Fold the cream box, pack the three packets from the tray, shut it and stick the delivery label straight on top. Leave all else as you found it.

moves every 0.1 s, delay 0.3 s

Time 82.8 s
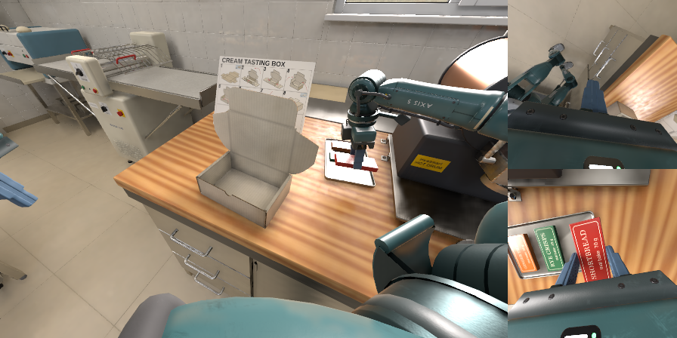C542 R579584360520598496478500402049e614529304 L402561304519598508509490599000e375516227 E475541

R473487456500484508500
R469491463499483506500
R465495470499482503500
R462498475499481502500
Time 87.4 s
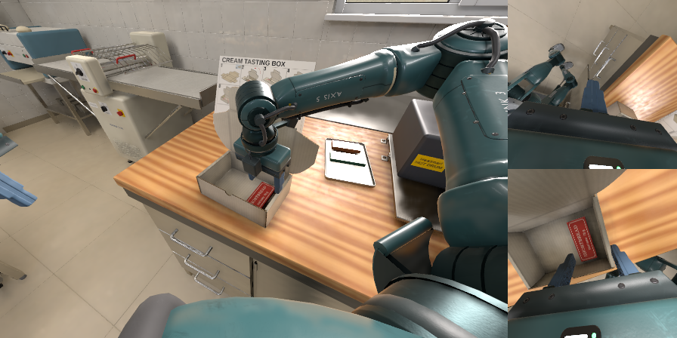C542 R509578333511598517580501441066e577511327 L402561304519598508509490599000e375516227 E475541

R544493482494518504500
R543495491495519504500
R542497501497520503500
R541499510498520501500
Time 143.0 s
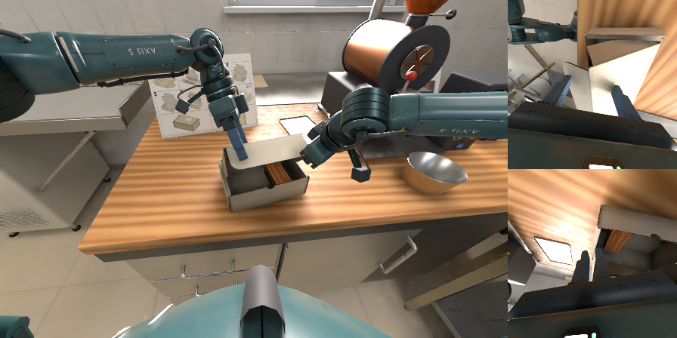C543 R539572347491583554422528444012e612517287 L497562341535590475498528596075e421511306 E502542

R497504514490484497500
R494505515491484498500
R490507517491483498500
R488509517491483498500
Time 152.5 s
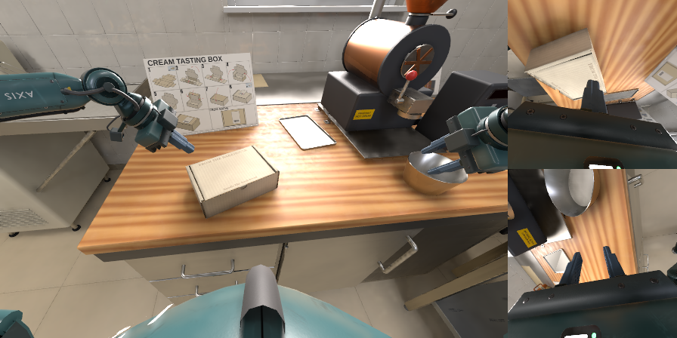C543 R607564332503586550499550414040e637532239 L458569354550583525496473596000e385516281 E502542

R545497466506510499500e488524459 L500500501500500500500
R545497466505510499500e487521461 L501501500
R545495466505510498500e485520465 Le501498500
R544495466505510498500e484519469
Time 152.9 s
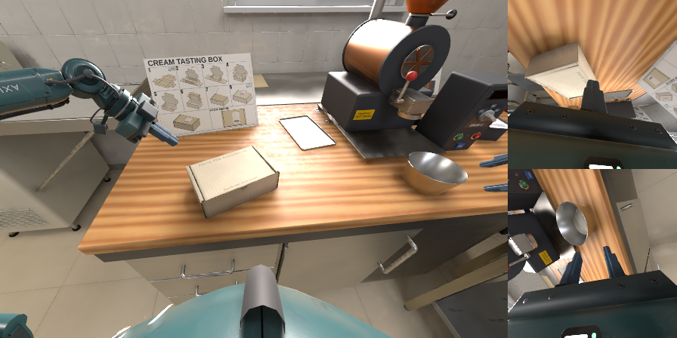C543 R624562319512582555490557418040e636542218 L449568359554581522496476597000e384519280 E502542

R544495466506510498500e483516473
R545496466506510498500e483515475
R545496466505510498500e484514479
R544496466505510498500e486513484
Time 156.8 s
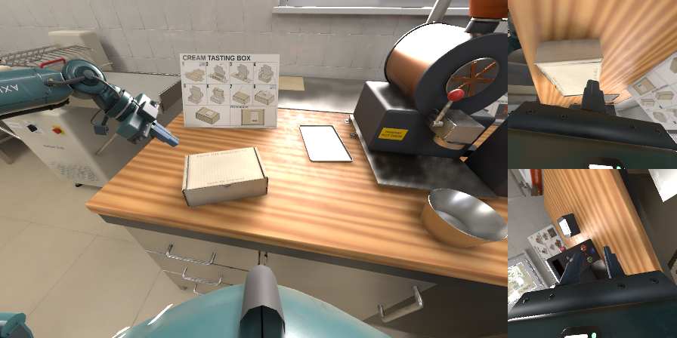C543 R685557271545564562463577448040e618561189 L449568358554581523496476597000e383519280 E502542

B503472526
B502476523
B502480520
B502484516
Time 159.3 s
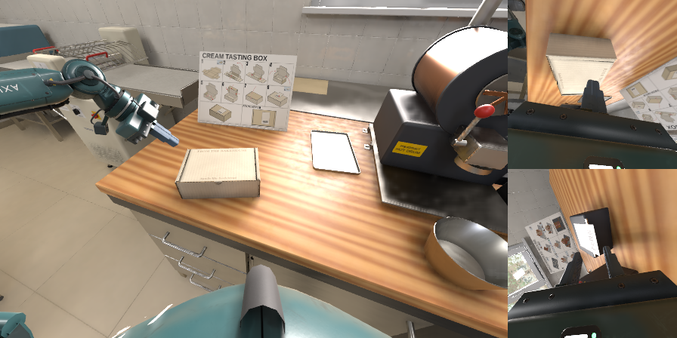C543 R721578289549553569469585457040e631559212 L449568358553581523496476597000e383519280 E502542

R501501501
R505505506
R509508512
R511507514
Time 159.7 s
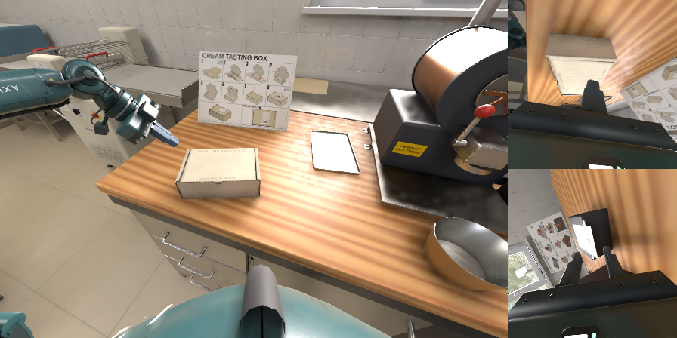C543 R722580290550550570471586459040e630559212 L449568358554581522496476597000e383519280 E502542

R510504513
R509501512
R509499511500501500500
R506499507
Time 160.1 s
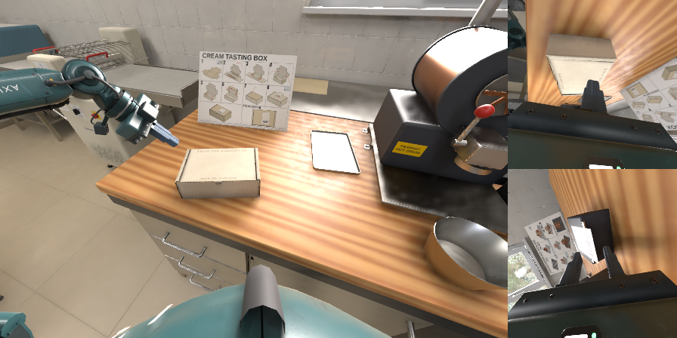C543 R724582293550550570471586459040e632558218 L449568358554581522496476597000e383519280 E502542

hold
R500500500
R500499500500500500460
R500500500
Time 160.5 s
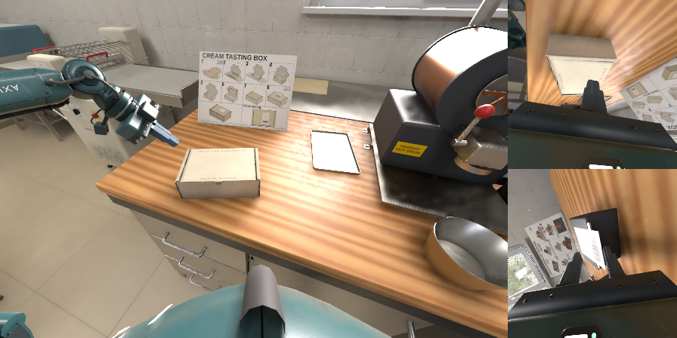C543 R728583298551550570470586459040e634554224 L449568358553581522496476597000e383519280 E502542

hold
hold
hold
hold
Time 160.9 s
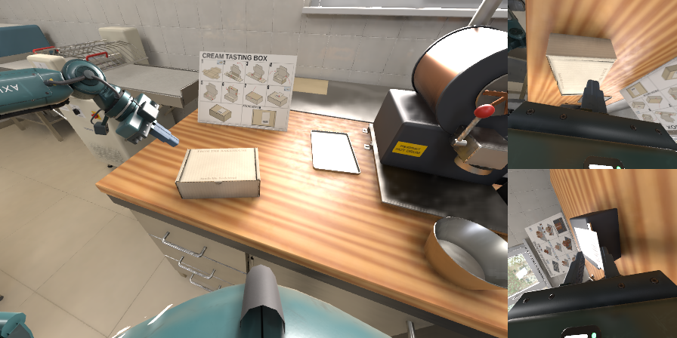C543 R728583298551550570470586459026e634554224 L449568358554581522496476597000e383519280 E502542

hold
hold
R499495500
R500488500
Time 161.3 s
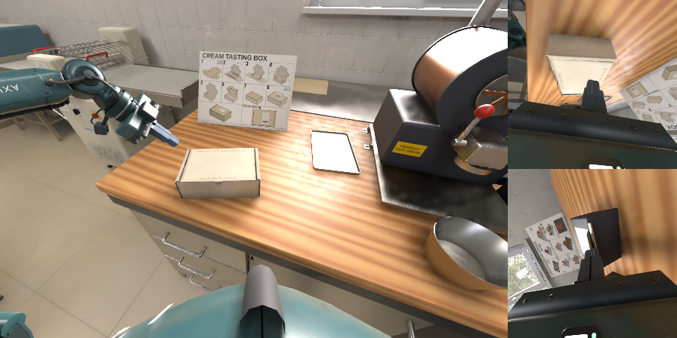C543 R729583299551550570471587460000e634554224 L449568358554581522496476597000e383519280 E502542

R499480500
R498477499
R498473498
R497470497
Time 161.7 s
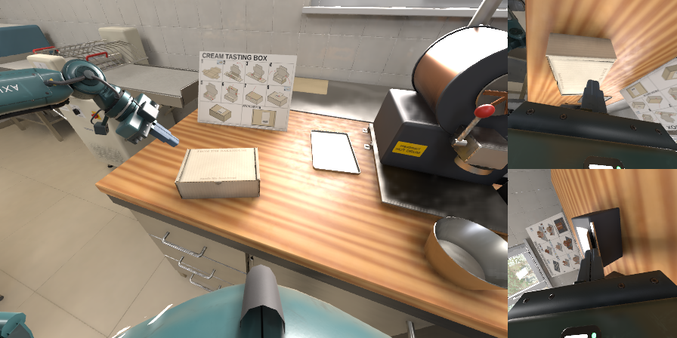C543 R728580298551550570470586459000e634553224 L449568358553581522496476597000e383519280 E502542

R492469492
R488470487499499501500
R482475478497500502500e494509482
R478481474497500502500
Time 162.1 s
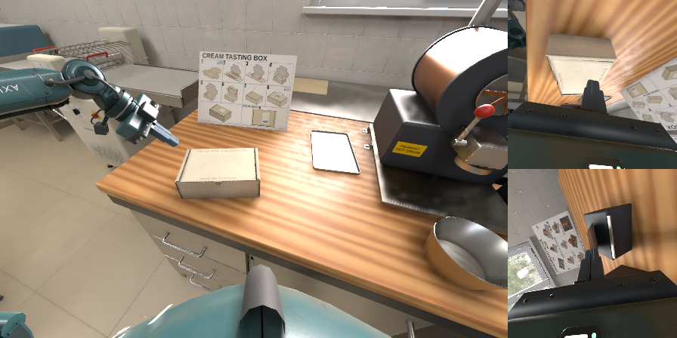C543 R728569297551550570470586459000e635550222 L449568358554581522496476597000e383519280 E502542

R484490481498500502500
hold
hold
hold
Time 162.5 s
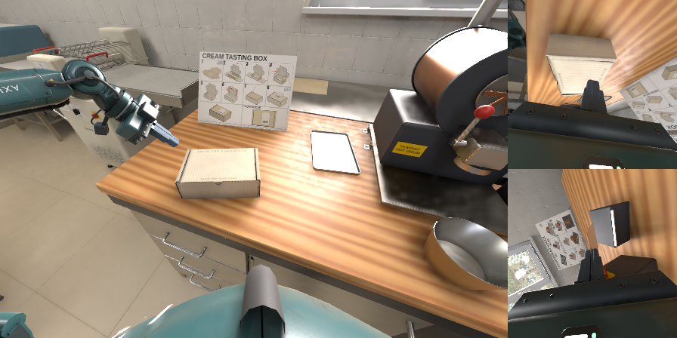C543 R720558289550553568469585457000e633553214 L449568358554581522496476597000e383519280 E502542

R482494486497499502500
R464488472494498504500
R456486465492498505500e488510474
R455486467492498506500e489508479
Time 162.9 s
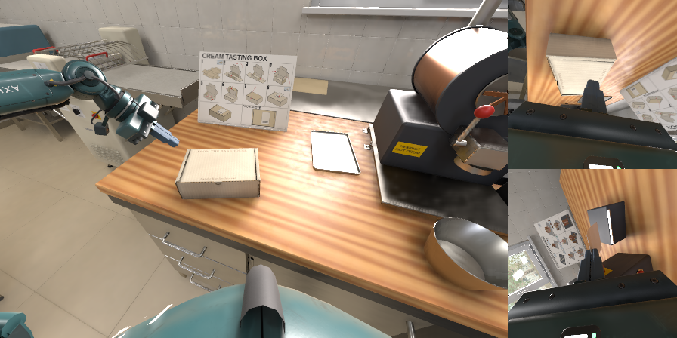C543 R719558287549555568468584456000e632554213 L449568358554581522496476597000e383519280 E502542

R452487474492498506500e490505481
R449488480492497506500e491502483
R446489492492496505500e494500488
R445491504493496505500e497499494
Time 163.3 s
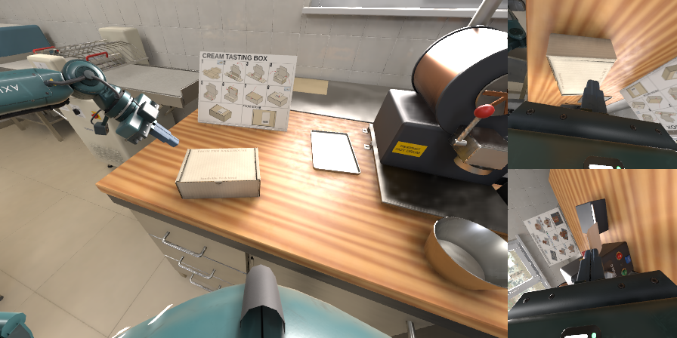C543 R702552274544564563464577447000e628557202 L449568358554581522496476597000e383519280 E502542

R446494515494497504500e501497500
R447495522495497503500e504494504
R448495526495496503500e507492507
R448496526496496504500e509489511
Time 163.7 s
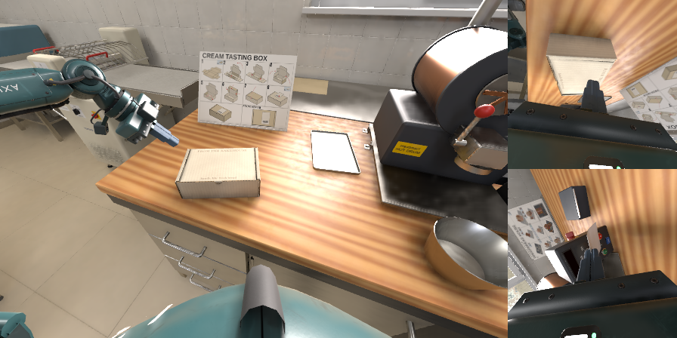C543 R680547270537573557462568438000e625558197 L449568358554581523496476597000e383519280 E502542

R449496526496496504500e511486515
R449496526495496503500e512479514
R449495527496497503500
R449495526496497503500
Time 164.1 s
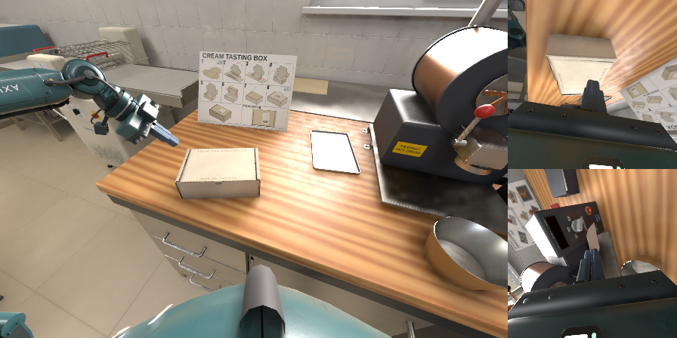C543 R658544280531578554462562432000e627554200 L449568358553581523496476597000e383519280 E502542

R450495526496496502500
R450496526496496502500
R449495526496497503500
R450495525496497503500
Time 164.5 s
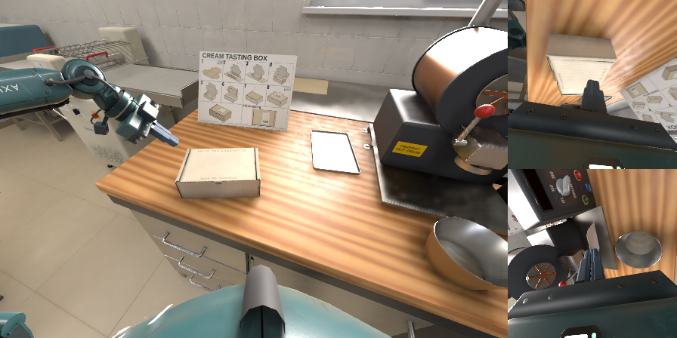C543 R636542291526583550463556426000e633545208 L449568358553581522496476597000e383519280 E502542

R450497525497496502500
R450498525498496502500
R449500524500496501500e496478545
R449503523501496500500e494478542
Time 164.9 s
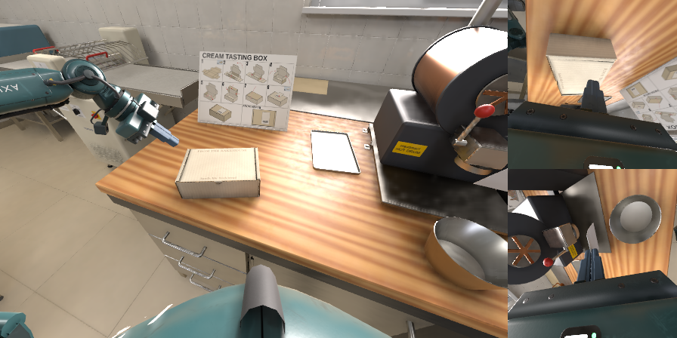C543 R617540301522586546464551422000e637535226 L449568358553581523496476597000e383518280 E502542

R449505522503495500500
R449508523504494500500
R449510522506494499500
R449511521507494499500
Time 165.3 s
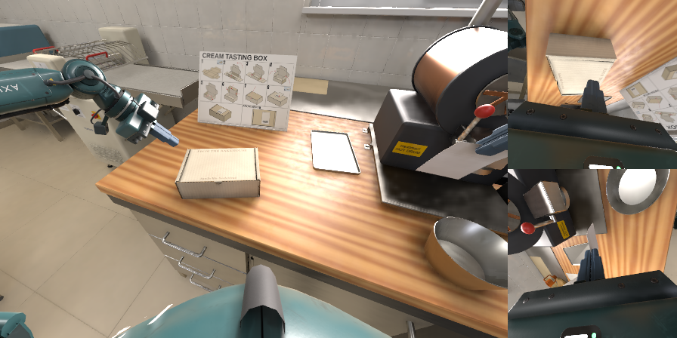C543 R596539312518587546468549419000e636525246 L449568358553581523496476597000e383518280 E502542

R448512521507493499500e477487542
R449512522507493499500
R449511522507494499500
R449511521507494499500
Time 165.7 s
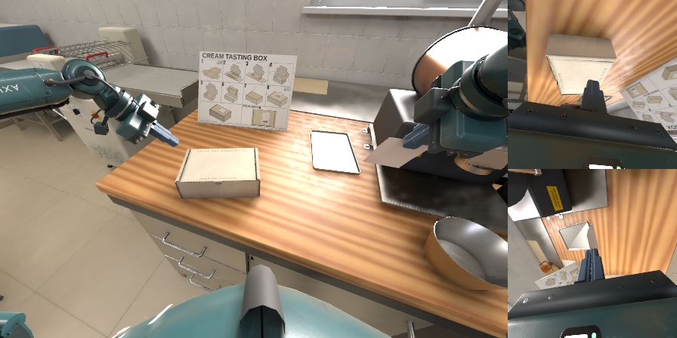C543 R571543322515583554476556421000e629519265 L449568358553581523496476597000e383519280 E502542

R448511520508494499500
R448511520508494499500e460496535
R448510519508494499500
R448510517508494499500
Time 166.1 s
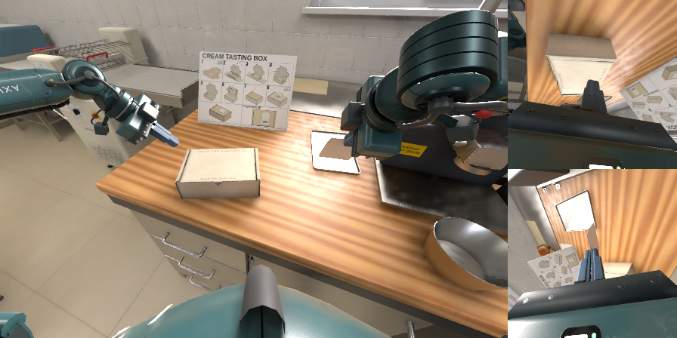C543 R549548332512577563485564425000e615515284 L449568358553581523496476597000e383519280 E502542

R447511515508494499500
R447511515509494499500 L502500501
R447511513509495499500 L513503506
R446511512509495500500 L524506511
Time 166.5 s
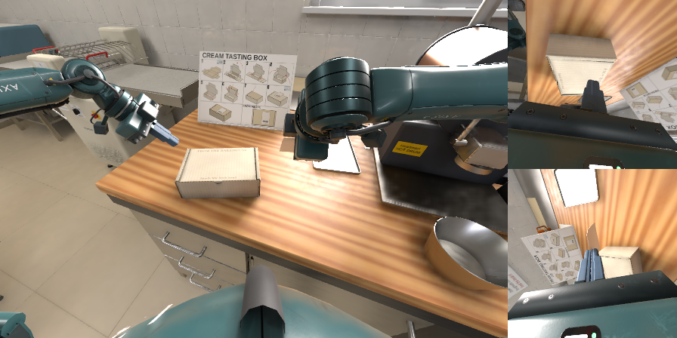C543 R526553340507569572492572432000e597514298 L449568358553581523496476597000e383518280 E502542

R446511511509495500500 L530507514
R449511511509495500500 L530506514
R459514510507496500500 L530506514
R473516510505497500500 L529506513
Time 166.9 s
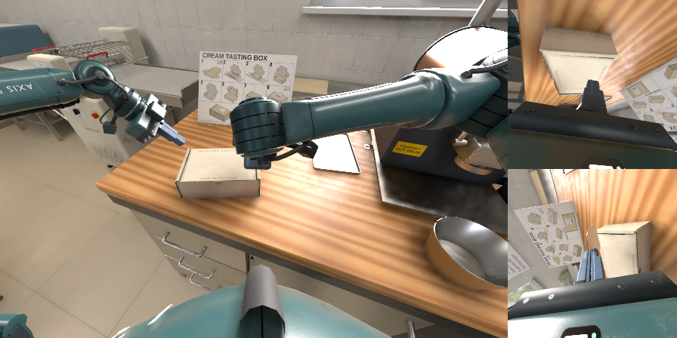C543 R502558345502559580498581441000e575517307 L454569361554581522496476597000e387518284 E502542

R488511507503498500500 L519504508
L507501503
Le500496499
hold
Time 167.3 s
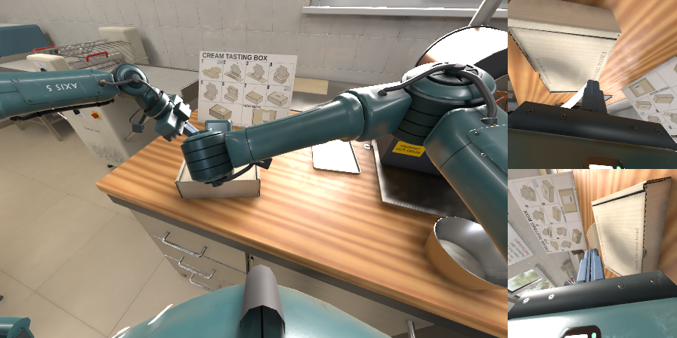C543 R486563349498552586501586448000e559521309 L466571366554582522496476597000e395518293 E502542

hold
hold
R500500500
R499504501 L504501500
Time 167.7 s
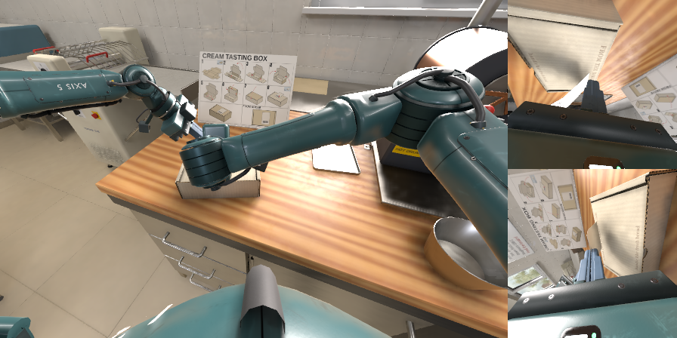C543 R484565350497550587502587450000e558522310 L469572367554581522496476597000e397517294 E502542

R499510504 L512502501500499500500
R499514504 L519503502
R499514500 L521504502
R499514495 L520503502
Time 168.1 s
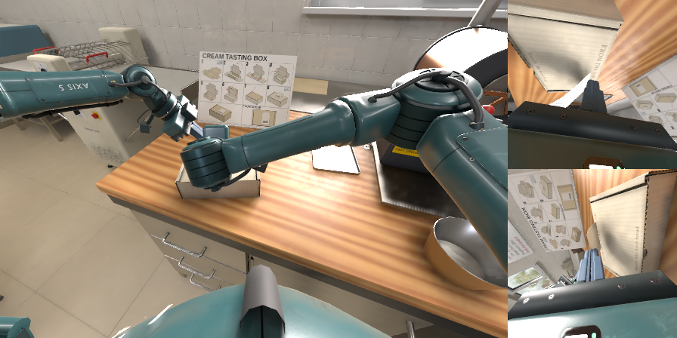C543 R484566350497550587502587450000e558522310 L470572368554581523496476597000e397518295 E502542

R499515492 L520503502
R500515492 L519504502
R500514494 L516508502
R500514495 L512511502
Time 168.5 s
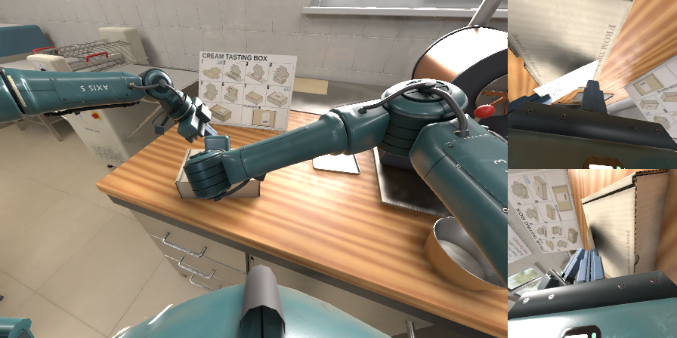C543 R483572350497550587502587450000e557526310 L479574368553581523495476597000e402517298 E502542

R500514496 L508514500
R501511497 L504511500
L501506500
hold
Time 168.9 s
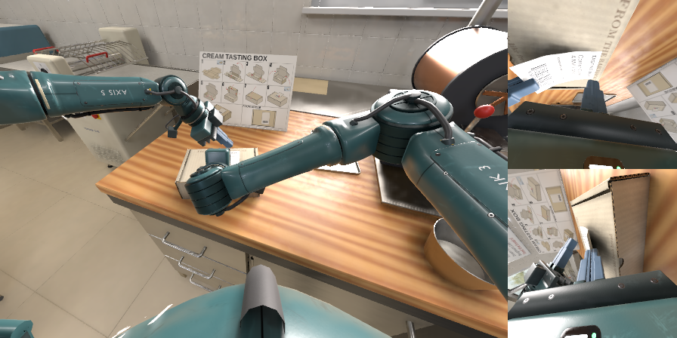C543 R483578348497550587502587450000e556529310 L485577369553581523495476597000e407518301 E502542

L500500500
hold
L500502500
L499506499
L498510499
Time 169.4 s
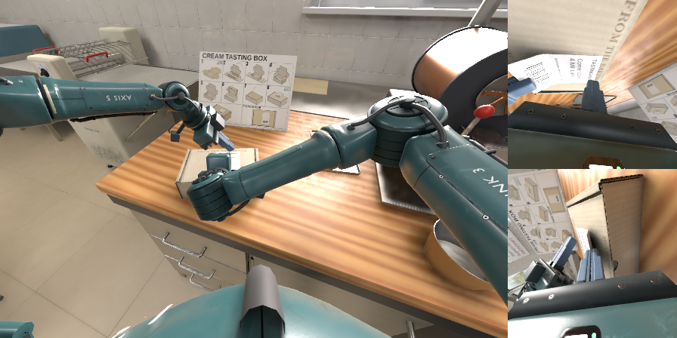C543 R483581347497550587502587450000e555531310 L486580369553581523495476597000e407520302 E502542

L498510499
R500500500 L499508499
L499506499
hold
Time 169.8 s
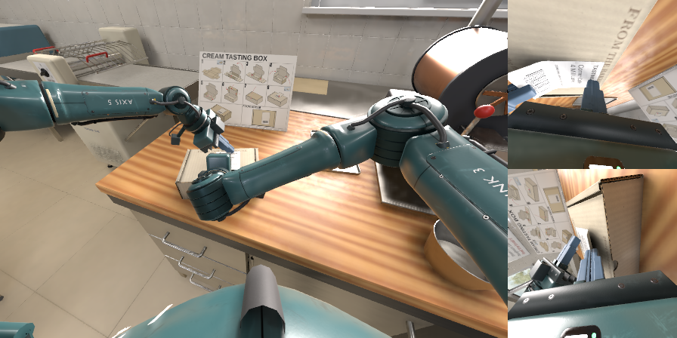C543 R483581347497550587502587450000e555531310 L485583369554581523495476597000e407521302 E502542

hold
hold
R500500500500500500513
hold
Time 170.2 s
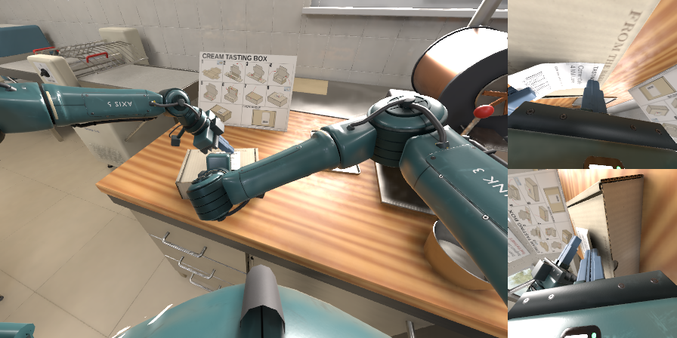C543 R483581347497550587502587450000e555531310 L485583369554581523495475597000e406521302 E502542

hold
hold
R500499496
R500497488
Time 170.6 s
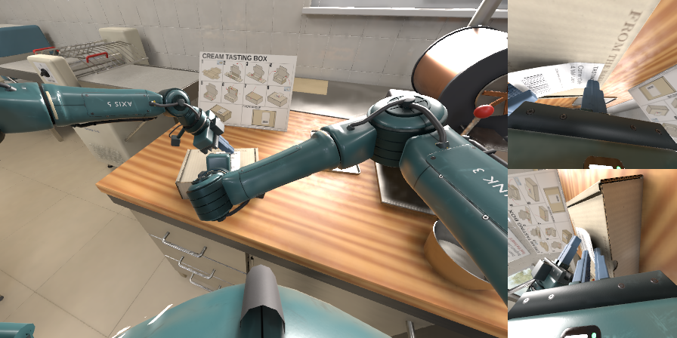C543 R483581347497550587502587450013e555531310 L485583369554581524495475597000e406521302 E502542

R500496482e495491499
R501496480e492483498 Le502498501
R508492485495500500500e504479498
R520484493488498501500
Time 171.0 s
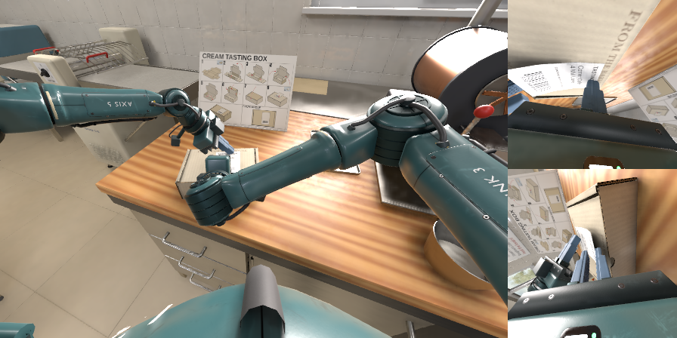C543 R483580343497550587502587450013e555531310 L485583369554581524495475597000e406521302 E502542

R531477500482497503540 L499504499
R536475504481496503540 L499501499
R539477507481496504540 L499497499
R544479510482496504540 L499494499
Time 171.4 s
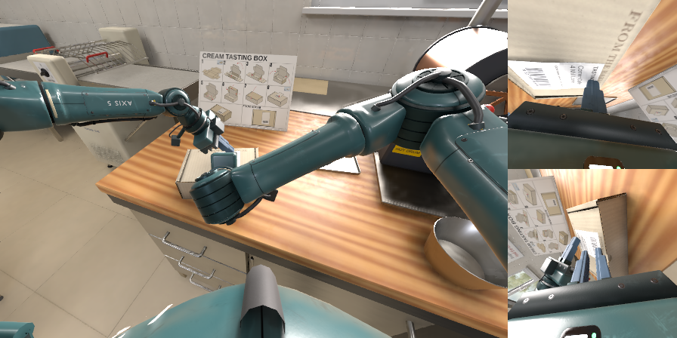C543 R489574338494559581502581441013e559522310 L485583369554581524495475597000e407521302 E502542

R547481512482497504540 L501493490
R548481514483497504538 L502497473
R548481514483497504500 L501503470
R548481513483497504500 L500508483
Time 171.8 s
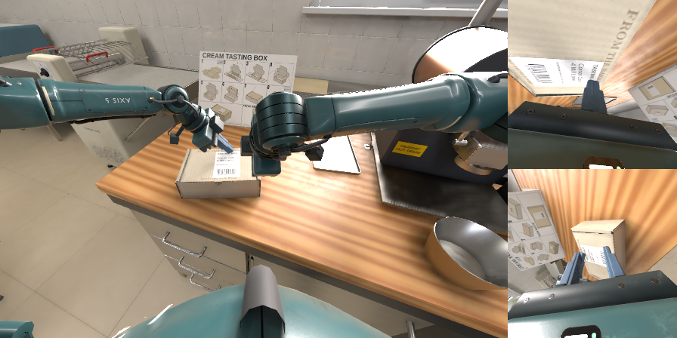C543 R507565341486578561502562421045e586517304 L485581368554581523495476597000e407520302 E502542

R537485510487498503500 L500509496
R518493505494499502500
R503499501498499500500 L500499500
R499501500 L500494500
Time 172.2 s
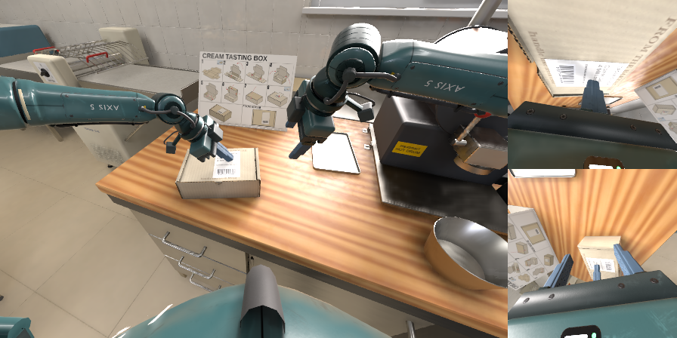C543 R527556347479590539502540409078e605518294 L485583359553581523495476597000e402517299 E502542

L500492491
L501495473e492486490
L501502470e492487490
L501508483
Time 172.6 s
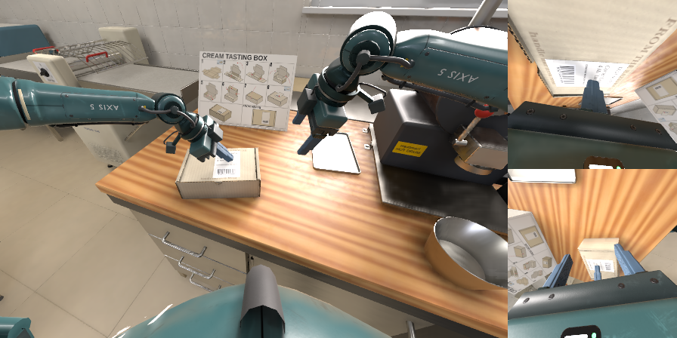C543 R530556347477591535503537407078e607519292 L486582359554581523495476597000e402517298 E502542

L500510496
hold
hold
L498484501
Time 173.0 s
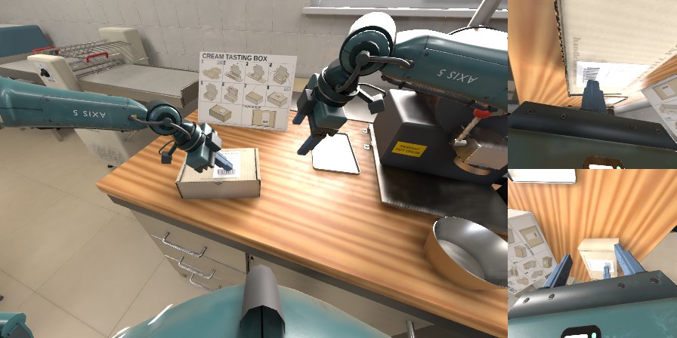C543 R530556347478591536503537407078e607519293 L486583350553581523495476597000e400513295 E502542

L493467500500500501540
L478463498502499504540
L460473495503498507540
L449480494503498508540e475490469
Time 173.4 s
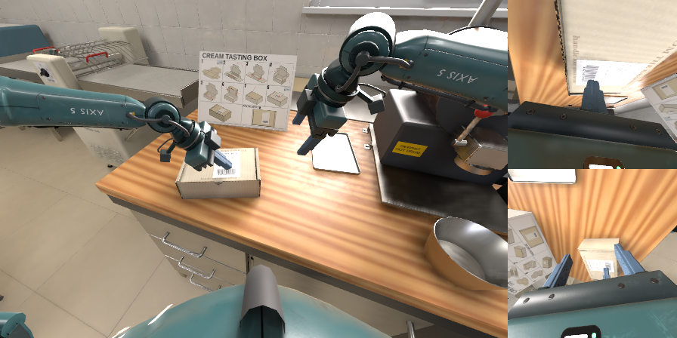C543 R530556347478591536503537407078e607519292 L485579350553581523495476597000e399513295 E502542

L446483493502497509540e475495468
L445484493503497510540e473506468
L444485493503497510539e474511469
L443485493503497510500
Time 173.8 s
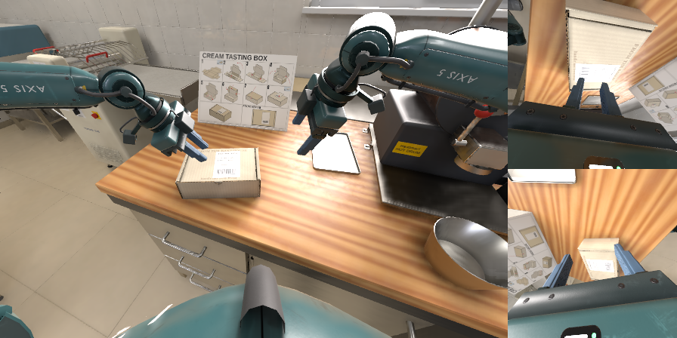C543 R530556347478591536503537407078e607519293 L471569348546585527495472596030e390508284 E502542

L444484493503497511500
L445484493503497511500
L448485494503497510500
L466491496
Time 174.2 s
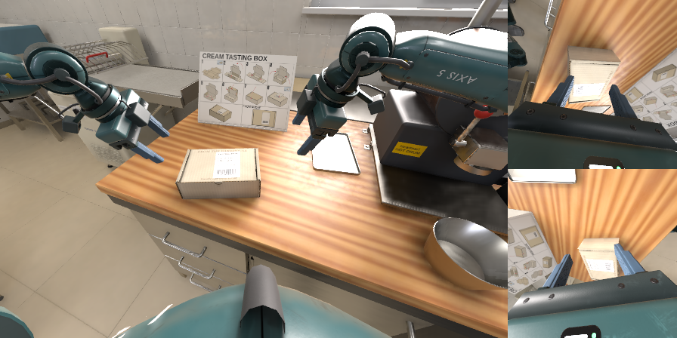C543 R530556347478591536503537407078e607519293 L444561344531589534495466594070e380511270 E502542

L487497499
hold
hold
hold
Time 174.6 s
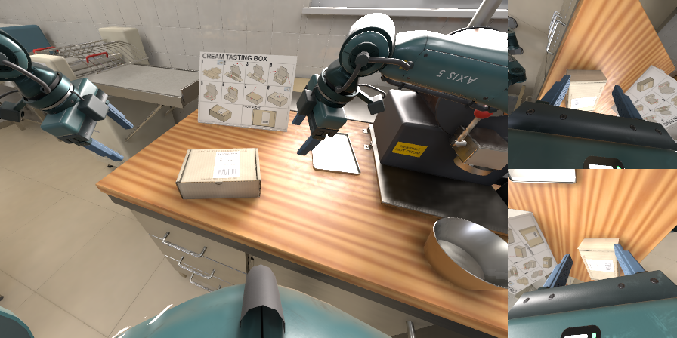C543 R530556347478591536503537407078e607519293 L427556342520590538496462593078e374516260 E502542

hold
hold
hold
hold
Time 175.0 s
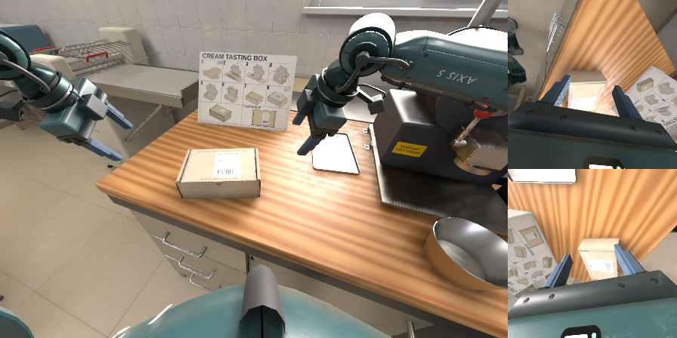C543 R530556347478591536503537407078e607519293 L426556342520591538496462593078e374516260 E502542

hold
hold
hold
hold
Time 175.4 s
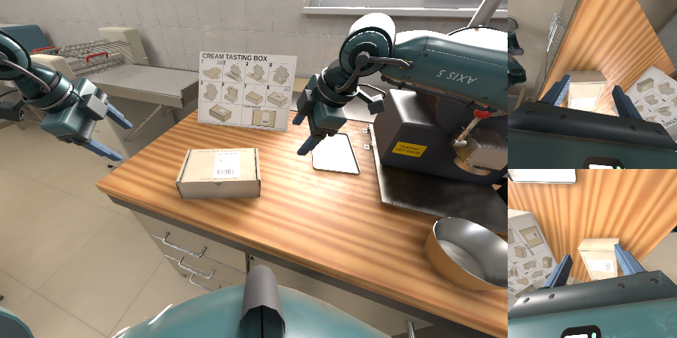C543 R530556347478591536503537407078e607519293 L426556342520591537496463593078e374516260 E502542

hold
hold
hold
hold
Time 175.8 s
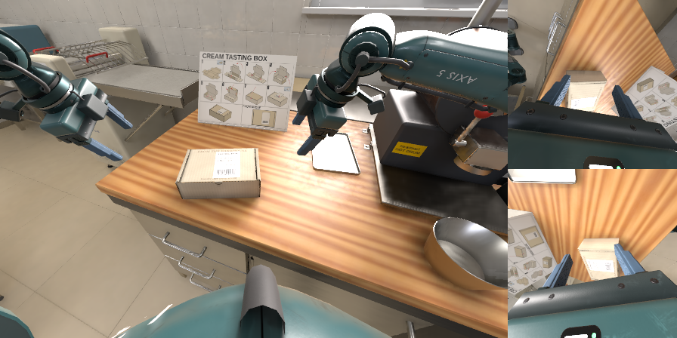C543 R530556347478591536503537407078e607519293 L426556342520591537496463593078e374516260 E502542

done
